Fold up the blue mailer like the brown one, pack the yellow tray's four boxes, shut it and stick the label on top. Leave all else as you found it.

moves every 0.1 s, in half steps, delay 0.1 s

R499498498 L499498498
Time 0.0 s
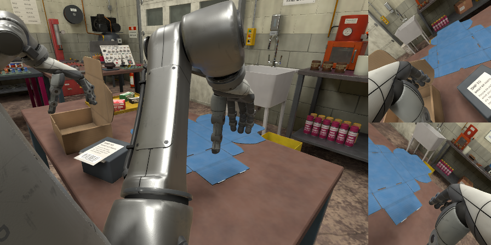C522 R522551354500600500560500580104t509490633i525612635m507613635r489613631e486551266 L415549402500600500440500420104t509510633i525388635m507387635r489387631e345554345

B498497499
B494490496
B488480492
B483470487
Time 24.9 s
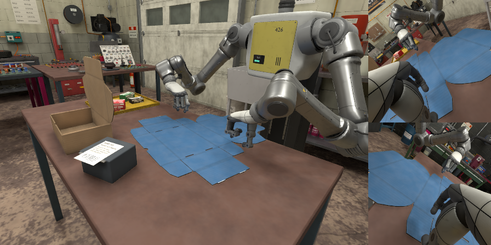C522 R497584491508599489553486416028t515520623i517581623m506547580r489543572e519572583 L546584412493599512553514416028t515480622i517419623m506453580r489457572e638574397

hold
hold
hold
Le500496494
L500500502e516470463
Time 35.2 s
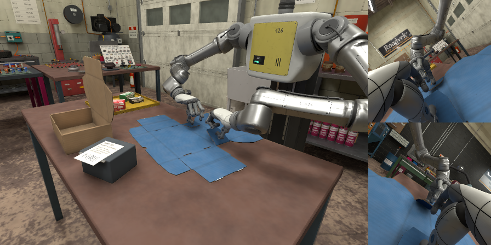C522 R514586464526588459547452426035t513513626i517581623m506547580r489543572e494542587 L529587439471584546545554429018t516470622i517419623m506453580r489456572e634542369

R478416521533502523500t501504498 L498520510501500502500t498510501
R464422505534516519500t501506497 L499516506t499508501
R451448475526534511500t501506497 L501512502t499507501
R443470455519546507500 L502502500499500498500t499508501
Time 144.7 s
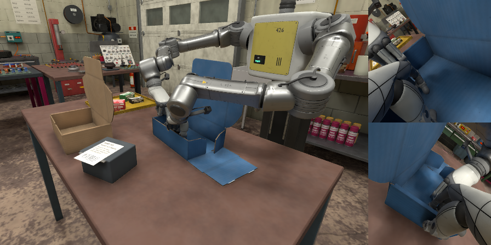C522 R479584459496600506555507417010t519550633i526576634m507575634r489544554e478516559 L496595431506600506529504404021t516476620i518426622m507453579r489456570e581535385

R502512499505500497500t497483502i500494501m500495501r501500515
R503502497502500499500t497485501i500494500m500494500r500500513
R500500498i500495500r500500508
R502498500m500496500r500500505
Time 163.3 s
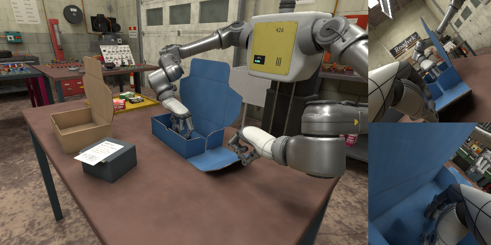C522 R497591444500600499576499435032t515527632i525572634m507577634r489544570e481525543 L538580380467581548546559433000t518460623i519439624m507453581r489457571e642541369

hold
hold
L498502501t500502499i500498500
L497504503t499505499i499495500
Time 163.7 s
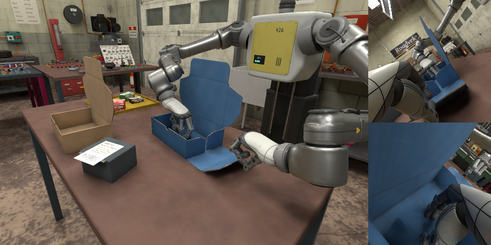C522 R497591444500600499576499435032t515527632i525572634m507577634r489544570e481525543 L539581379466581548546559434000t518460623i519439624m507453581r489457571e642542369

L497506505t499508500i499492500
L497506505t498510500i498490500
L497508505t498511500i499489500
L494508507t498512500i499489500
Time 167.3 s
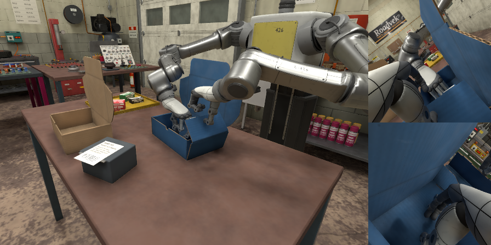C522 R497591444501600499576499435032t515527632i525572634m507577634r489544570e481525543 L512563418479593531552537423027t515479622i517419624m507453581r489456571e619531366

L474516537526498519500
L480526530523498516500
L484532521521500516500t500501500
L490536514517500513500
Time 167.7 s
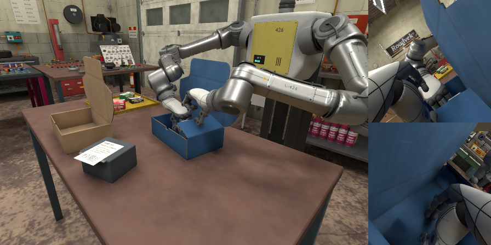C522 R497591444500600499576499435032t515527632i525572634m507577634r489544570e481524543 L506565427467582547547557433026t515478622i517419624m507453581r489456571e617543372

L496532507512500509500
L507504489507500504500
L516470471
L527440451
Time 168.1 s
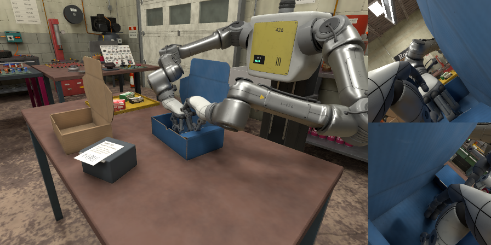C522 R497591444501600499576499435032t515527632i525572634m507577634r489544570e481524543 L505569428462575555542566438027t515479622i517419624m507453581r489456571e618551377

L536428441t500502501e531458467
L542432430500498500500e543456468
L549444422500492500500e554462472
L554468415500486500500e571474481
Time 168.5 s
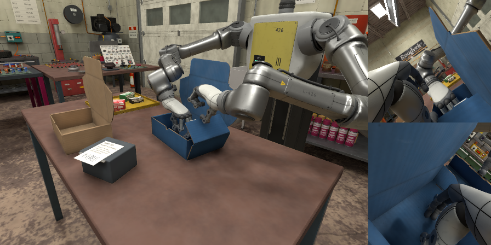C522 R497591444501600499576499435032t515527632i525572634m507577634r489544570e481525543 L512556416462575554543566439028t515480622i517419624m507453581r489456571e626543371

L558492409502480500500e581482489
L558504407502476500500t500500499
L558510409500474500500
L557516411500476498500
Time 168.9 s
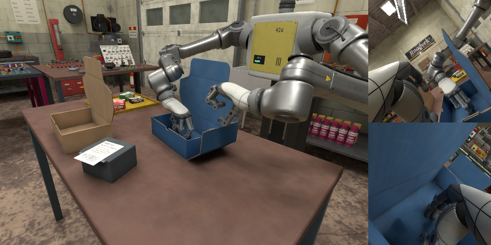C522 R497591444501600499576499435032t515527632i525572634m507577634r489544570e481525543 L524552397454574549550567446028t515480623i517419624m507453581r489456571e643539368

L556518415500478498500e566490506
L547520427500482500500e552492507
L535518443498486500500
L518510469
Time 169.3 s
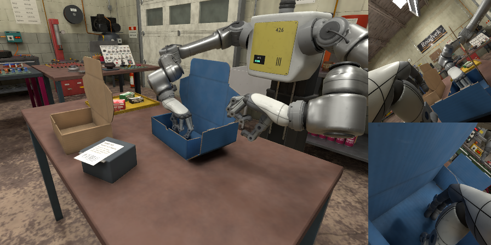C522 R497591444500600499576499435032t515527632i525572634m507577634r489544570e481525543 L535556379447574541559567455028t515480622i517419624m507453581r489456571e657537369

hold
L500500502500500500500
hold
hold
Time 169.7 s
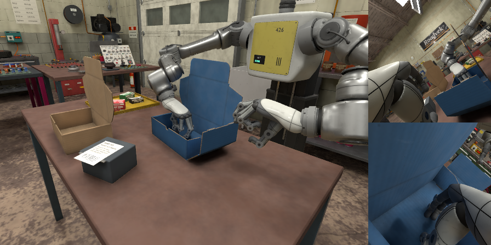C522 R497591444501600499576499435032t515527632i525572634m507577634r489544570e481525543 L538557375446574539560567456028t515480622i517419624m507453581r489456571e660537370

L498500501t499502503i500496504m500500504
Lt498509509i502486510m499495523
Lt495521512i504476511m498470546
Lt495524508i508478507m499443548
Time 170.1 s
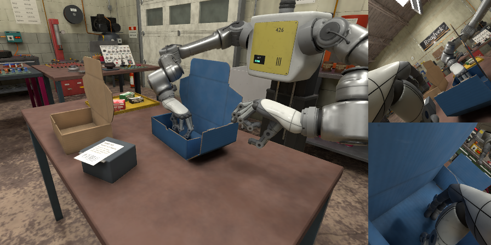C522 R497591444500600499576499435032t515527632i525572634m507577634r489544570e481525543 L538557375446574539560567456039t513486628i517409631m507452595r489456571e660537370

Lt496520503i506484502m499446531
Li505493500m502461509
Lt499505499m502483500
Li501499500m502492500
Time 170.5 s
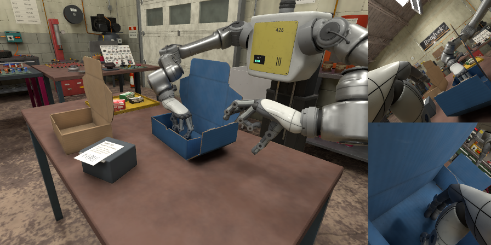C522 R497591444500600499576499435032t515527632i525572634m507577634r489544570e481525543 L538557375446574539560567456102t509508633i525388635m506393635r489456571e660537370

hold
L500502502t501495501i500502500m500504500
L497512503t501491501i500505501m500508500
L497524505t502489501i500508500m500511500
L495534505t502489500i501507499m500511500
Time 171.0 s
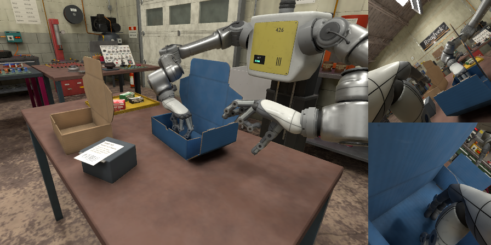C522 R497591444500600499576499435032t515527632i525572634m507577634r489544570e481525543 L538558375446574539560567456097t509505634i525393636m507392635r489456571e660537370

L494542507t502490500m500511500
L494546507t502490500i500505499m500511500
L494546509t501495500i500507500m500505500
L493544511t501496500i500509500m500505500e490518508
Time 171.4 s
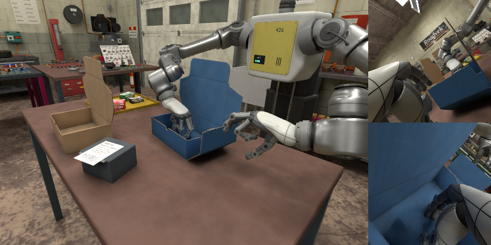C522 R497591444500600499576499435032t515527632i525572634m507577634r489544570e481525543 L537567376446574539560567457073t512492634i526400635m507406635r489456571e658543372

L490542514t501497500i500505500m500503500
L487538517500504500500i500504500
L486536521500506500500t500497500m500502500
L487530519500506500500t500489499i500506500m500506499r500500497
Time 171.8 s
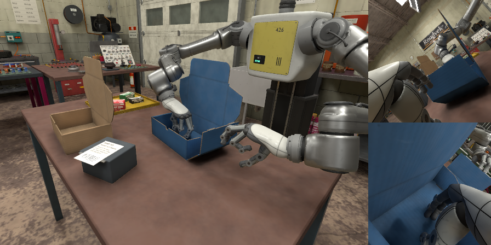C522 R497591444500600499576499435032t515527632i525572634m507577634r489544570e481524543 L535576379446574540560567456062t512488634i526408635m507410635r489456571e656547374

L489522518t500499500i500502500m500501500r500501500
L494512509499502498500t500502500m500499500
hold
hold
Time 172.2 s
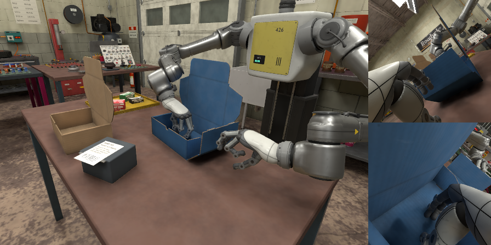C522 R497591444500600499576499435032t515527632i525572634m507577634r489544570e481524543 L533581382447574541558567454056t513484634i526412636m507413635r489457571e653550376

hold
L485488525500508500500
L469478548500516500500
L457474565500522500500e445498490
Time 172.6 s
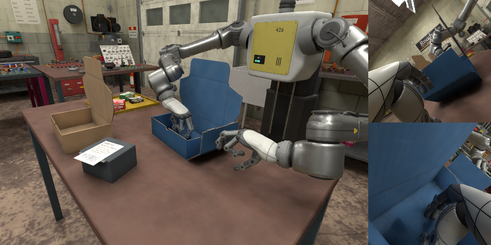C522 R497591444500600499576499435032t515527632i525572634m507577634r489544570e481524543 L532580384449575542558567453059t512487634i526411636m507411635r489457571e652550375

L453476573500524500500e436498490
L453482573500524500500e431504497
L453488571500524500500e429506503
L457492565498520500500
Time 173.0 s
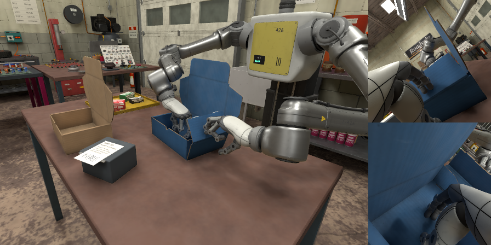C522 R497591444500600499576499435032t515527632i525572634m507577634r489544570e481525543 L523575398456574550549567444059t512487634i525412635m507411635r489457571e639550374

L460496560495514497500
L469502550488508491500
L476506537481502485500
L483506525474500481500
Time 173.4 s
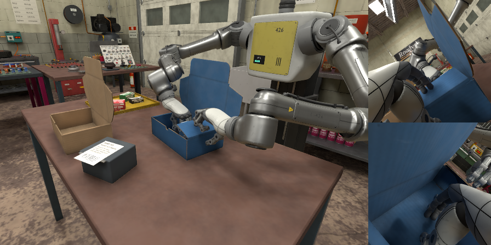C522 R497591444500600499576499435032t515527632i525572634m507577634r489544570e481525543 L515575410464578552544563436059t512487634i526411636m507412635r489457571e628550374

L488508515470500480500
L491510512468500480500e467448475
L493512513468500480500
L493512511469500478500
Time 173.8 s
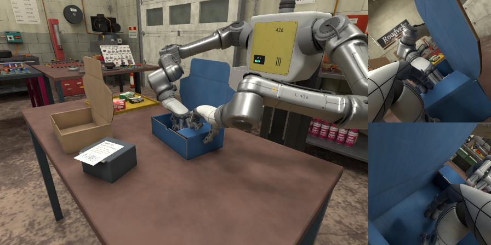C522 R497591444500600499576499435032t515527632i525572634m507577634r489544570e481525543 L513577414477591535551542425060t512488634i526411636m507411635r489457571e622541370

L493512511469500478500
L494512509468500480500t500499500m500500501
L494512509470500480500
L495508505481500487500
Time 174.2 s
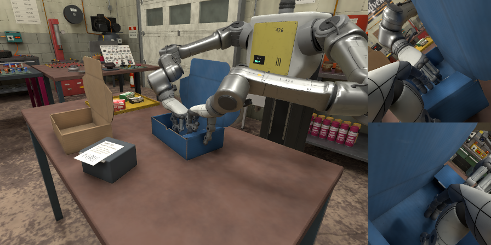C522 R497591444500600499576499435032t515527632i525572634m507577634r489544570e481525543 L513580415491599513556515419061t512488634i526411636m507411635r489457571e613533367

Lt500498500
hold
hold
L498506500495500497500t500499500i500503500m500501499
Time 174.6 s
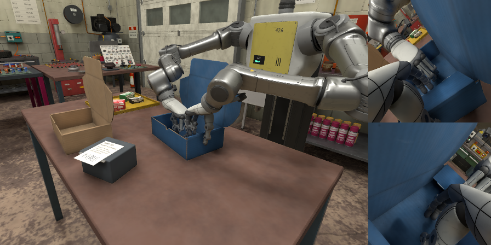C522 R497591444500600499576499435032t515527632i525572634m507577634r489544570e481525543 L512581415497600504557505418061t512488634i526411636m507411636r489457571e610530368

L496510499488500491500i500505500
L498510500484500490500t500492500i500503500m500504499
L499510498484500490500t500491500r500499498
L500510498486500490500t500491500i499501500m500504500
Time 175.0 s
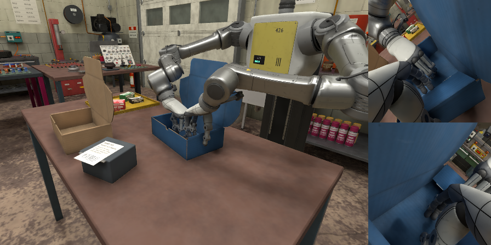C522 R497591444501600499576499435032t515527632i525573634m507577634r489544570e481525543 L512582414502600498557497418057t512487634i526414636m507412635r489457571e606529368

L500510500488500491500t500493500i499504500m500504500r500499498
L500508498491500494500t500493499i500505500m500505500r500500498
L502508499t500491498i500506499m500505499r500500498
L503506497t500489498i500506499m500506499r500500498
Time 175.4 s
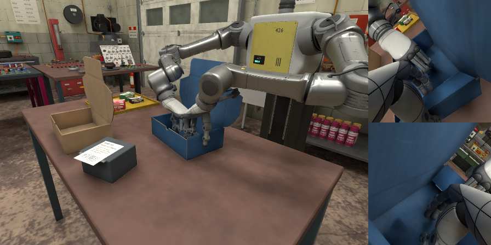C522 R497591444501600499576499435032t515527632i525573634m507577634r489544570e481525543 L513584414508599489556486418049t513482634i525416636m507417635r489456569e603528369

L503504497t500489498i500506499m500506499
L501504496t499488498m500506499r500500499
L500504498t499487498i500505499m500506499
L502504499t499486498i499506499m500507498r500499499
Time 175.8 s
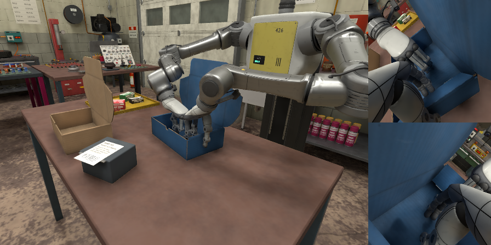C522 R497591444500600499576499435032t515527632i525573634m507577634r489544570e481525543 L513585413508599488556486418042t514478633i526421635m507420635r489456567e603528369

L503504497t499486498i499506499m499508498r500499499
L503504497t499485497i499507499m499510497
L501500496t498485497i499508499m500511497r500500499
L500498498t498485497i500509499m500512497
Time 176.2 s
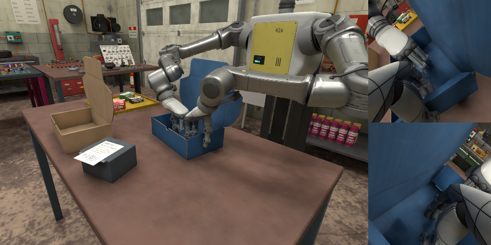C522 R497591444501600499576499435032t515527632i525573634m507577634r489544570e481525543 L514586412508599488556486418036t515473633i525422635m507421635r489455566e604528369

L500496498t498485497m500513496r500500499
L500496498t497485496i499510498r500500499
L500496498t497485496m499514494
L503496497t497484496i499511498m499515494r500500499
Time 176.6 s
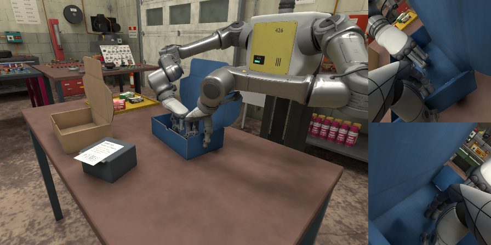C522 R497591444501600499576499435032t515527632i525573634m507577634r489544570e481525543 L514586412509599488556486418033t515471633i526423635m507421636r489455565e604528369

Lt497484495m499516493
L503496497t497483495i499512497r500499499
Lt496483495i499513497m500517493
Lt496483495m500518492r500499499
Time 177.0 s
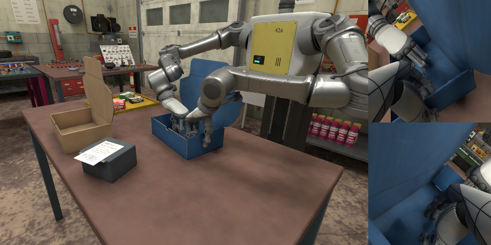C522 R497591444501600499576499435032t515527632i525573634m507577634r489544570e481525543 L514586411509599488556485418031t515469633i526423635m507421637r489455564e605528368

Lt496482494i498514496
Lt496481494m499519491r500500499
Lt496480493i498515496m499520491
Lt495479493r500500499
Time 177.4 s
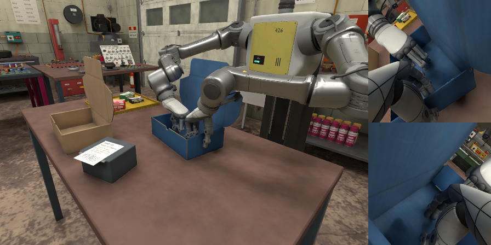C522 R497591444501600499576499435032t515527632i525573634m507577634r489544570e481525543 L514586411509599488556485419030t516468632i526423635m507421637r489454563e605528368

L501492496503500503500t495479493i499516496m499521490
L503488495513500507500t495478492i498516496m499522490
L504484493522500512500t495477492i498517496m499522489r500500499
L504482491525500515500t495477491i498518495m499524488
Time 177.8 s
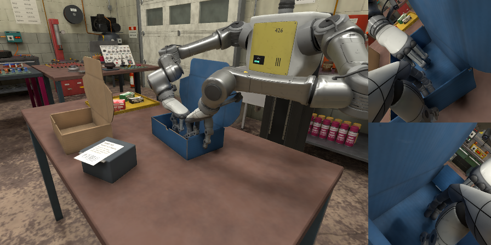C522 R497591444501600499576499435032t515528632i525573634m507578634r489544570e481525543 L515586411507599491556489418030t516468632i526423635m507421637r489454562e606529368

L502478490525500517500t495475491i498519495m499522489
R502528507 L502478490527500517500t503469488m499522490r500500499
L503484495525500515500t504465486i498512497m499511498
L500492498515500508500t504465485i498511497
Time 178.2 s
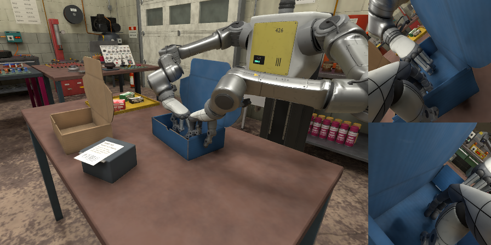C522 R497591443501600499576498435032t515528632i525574634m507578635r489544570e481525543 L515583410497600508556508418018t516467632i525433633m507433631r489454561e614531367

L498492501t503466485i498513496m500511498
Lt503465484i498516495m500514495
Lt503465483
Lt503464483i499516495m499514495
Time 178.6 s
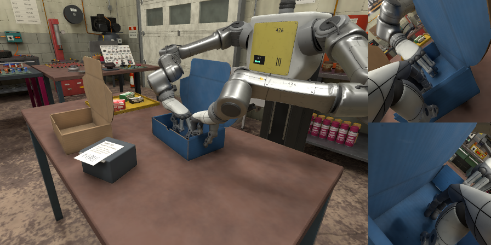C522 R497591443501600499576498435032t515528632i525574634m507578634r489544570e481525543 L516583409494599515556516419015t516464633i524433634m507433634r489454561e616533367

Lt503463483
L497496503504500501500t503463483m499513495
L500496502509500504500t503463482
L500498500515500508500t503463482
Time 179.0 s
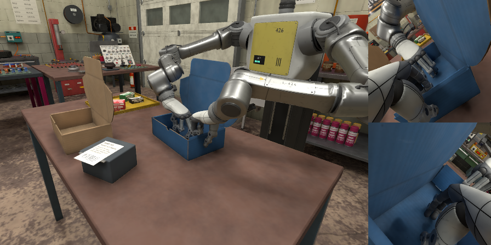C522 R497591443501600499576498435032t515528632i525574634m507578634r489544570e481525543 L515583409494599516556517419014t516464633i526434635m507434635r489454561e616533367

L500500498516502508500t503464482e509512504
L500500498516502508500t503464482
L500500498516502508500t503465483i497516494
L503502497516500508500t502466483
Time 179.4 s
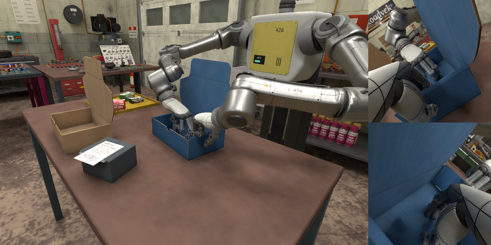C522 R497591443501600499576498435032t515528632i525574634m507578635r489544570e481525543 L516583409488596526554529421014t517463633i526433635m507433635r489454561e619536368

L503502497516500508500t502466483m499515493
L501502496513500505500t502466483i497517493
Lt502467484
Lt502467484
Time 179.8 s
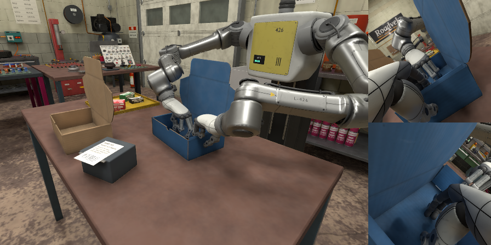C522 R497591443501600499576498435032t515529632i525574634m507579635r489544570e481525543 L516583408482592536552539424013t517462632i526432635m507432636r489453561e621540369

Lt502467484
Lt502467484
L500504498504500499500t501467484
L500504498506500501500t501467484
L500506500508500502500t501467484m499515493
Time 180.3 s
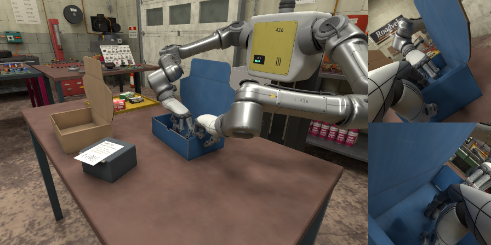C522 R497591443501600499576498435032t515529632i525574634m507579635r489544570e481525543 L516583408482591537551540424013t517462632i526432635m507432636r489453561e621540369

L498506500510500502500t501467484i497518493
L498510500t501467484
L498516500506498500500t501467484
L498520500t501467484
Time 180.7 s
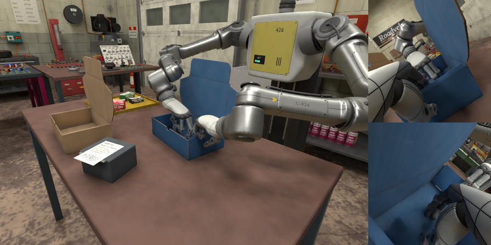C522 R497591443501600499576498435032t515528632i525574634m507578635r489544570e481525543 L516583408480590539550544425013t517462632i525432635m507432636r489452562e622542370

L498526500t501467484
L498528500t503468485m498518490
Lt503469485
Lt503469485r500501499
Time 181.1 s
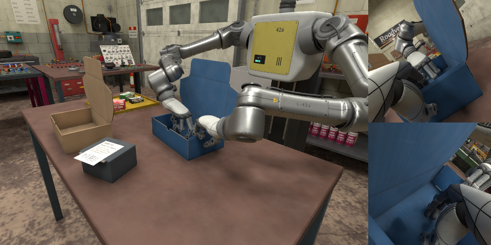C522 R497591443501600498576498435032t515528632i525574634m507578635r489544570e481525543 L516583408478589539549545425013t517461632i525432635m507432636r489452562e622542371

Lt503469486
Lt503469486
Lt503469486
Lt503469486
L498528501502498492500t503469486
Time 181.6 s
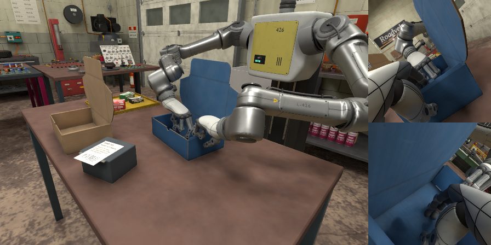C522 R497591443501600498576498435032t515528632i525574634m507578635r489544570e481525543 L516583408478589539549545425013t517461632i525432635m506433636r489451562e622542371

L497528503499498489500t503469486
L497528503495500488500t503469486
L495530503495500486500t503469486
L495530503493498486500t503470486
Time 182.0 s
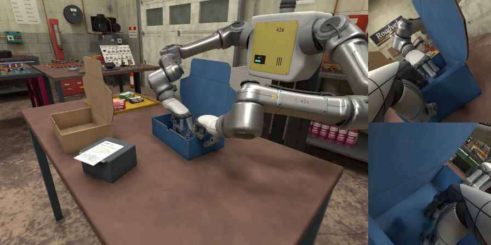C522 R497591443501600498576498435032t515528632i525574634m507578635r489544570e481525543 L516583408481592535550540423011t517460632i525433635m506434635r489452562e621541370

L495530503493498486500t503470485
L495530503497498487500t503470486
Lt503471486m500514493
Lt503471486m500512493
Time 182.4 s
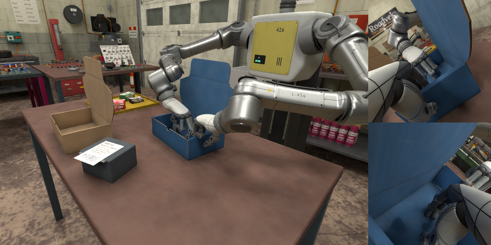C522 R497591443501600498576498435032t515528632i525574634m507578635r489544570e481525543 L516584408485595528553532421006t517459632i525437634m506438633r489452562e620538369

Lt503471486
Lt503471486
Lt502478491i499508497m499508496r500501499
Lt501485494i499505498m499505497
L497530503t500489496i499503499m499503498
L495532503502500490500t500492498i499501499m500502499
L495534503501500490500t500494499m500501500
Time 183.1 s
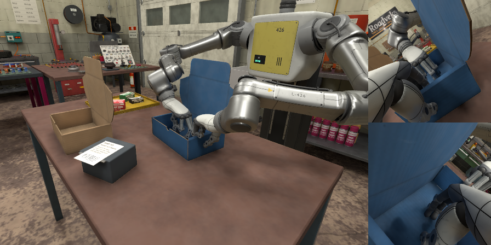C522 R497591443501600498576498435032t515528632i525574634m507578635r489544570e481525543 L516584408485595528553532421007t517460632i525437634m506437634r488452562e620538369

L495536503501498490500t500496499i500499500m500499500
L496538501501498488500t500497499
L496538501497498487500t500497499i501498501e483498502
L498540501496498484500t500497500r501501499
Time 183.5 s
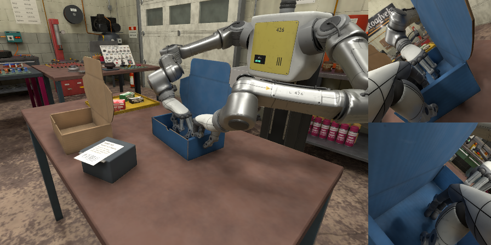C522 R497591443501600498576498435032t515528632i525574634m507578635r489544570e481525543 L516584408486596525553528420009t517462632i524436634m506437633r488452561e619537369

L498542501496498483500t500497500m500499501
L498544501496500483500t500497499i500499500
L498544501496500483500t500496499r500501502
L500546500498498483500t500496499m500499500
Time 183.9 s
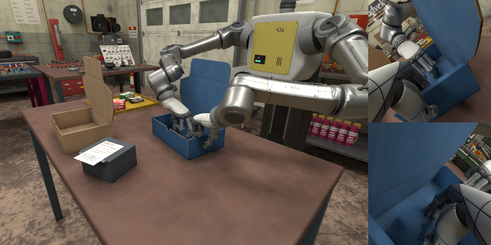C522 R497591444501600498576498435032t515528632i525574634m507578635r489544570e481525543 L515584408490598518554520418013t516464633i525435634m506436634r489453558e617534367

L500548500498498483500t500496499
L500548500500500484500t500496499
Lt500496499
L502546499t500496499
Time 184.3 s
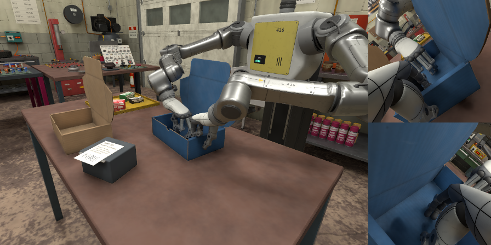C522 R497591444501600498576498435032t515528632i525574634m507578635r489544570e481525543 L515585408492599513555515418014t516465633i525435634m506435634r489454557e615533367

Lt500496499r500500505
Lt500496499
Lt500496499
Lt500496499r500500503
L502536499505498489500t500497500i500499501m500499500r500501504
L500526500504500493500t500500501i500497501m500497501r500502508
L500514500503500497500t499503501i501496501m501496501r500502510
L500502502502500499500r500502514
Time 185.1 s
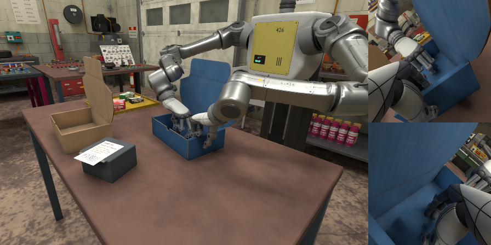C522 R497591444501600499576498435032t515528632i525575635m507578635r489544570e481525543 L515585408492599512555514418016t516465634i525433635m506434634r489455557e615532367

L500500502t500503500m500498500r500501513
Lm500499500r500500510
L499504504501500496500t500501500
L498504508r500499506
